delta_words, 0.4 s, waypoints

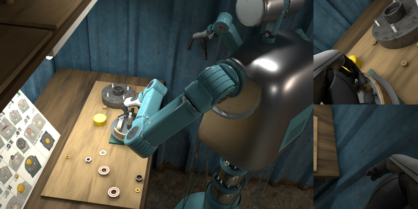R 253 709 1299, 0 100 0, -65 0 76, 96, tips 15 -12 123, 21 106 124, 4 106 125. L -46 897 1005, -1 100 1, 96 1 -28, 6, tips 18 -32 106, 18 -61 108, 7 -44 66. Base. Camera 962, 5 63 77, 100 -7 0

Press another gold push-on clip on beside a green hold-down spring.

R right 0 L up 5 tipnear 1 tipright 1 open 6t500504500i499494500m500500500 B500500500
